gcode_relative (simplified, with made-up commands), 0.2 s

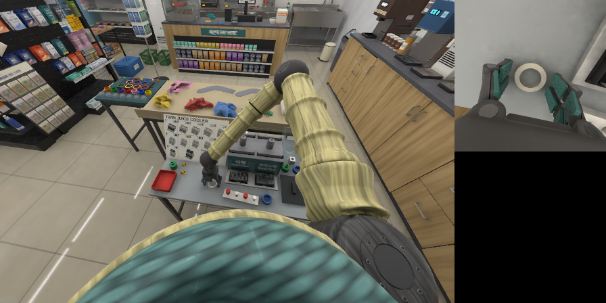R 569 -99 22, 0 0 -100, -49 -87 0, 74. Base. Head -21 50. Camera 122 -27 851, 60 -23 -77, -35 -94 0

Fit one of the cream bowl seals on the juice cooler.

G91 G1 X0.5 Y0.2 Z-2.9
